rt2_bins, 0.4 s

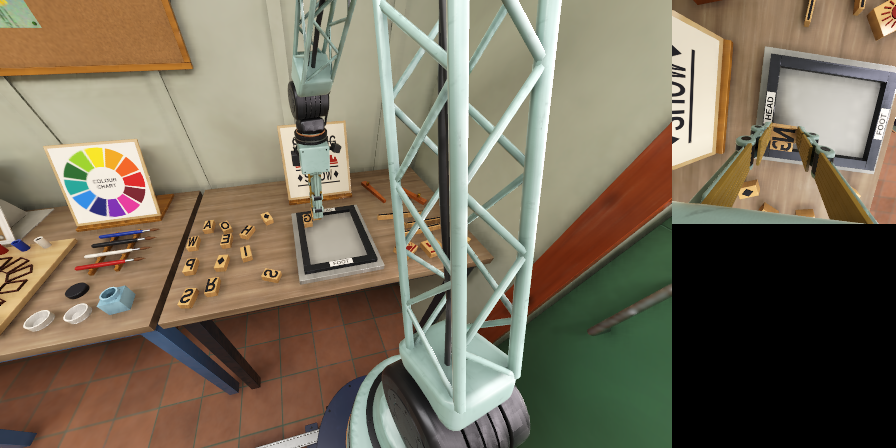R 626 -76 89, 0 0 -100, -96 29 0, 49. Base. Head -29 43. Camera 52 169 584, 64 -36 -68, -49 -87 0

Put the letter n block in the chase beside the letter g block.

0 128 128 124 128 128 128 196 128 128 128 128 128
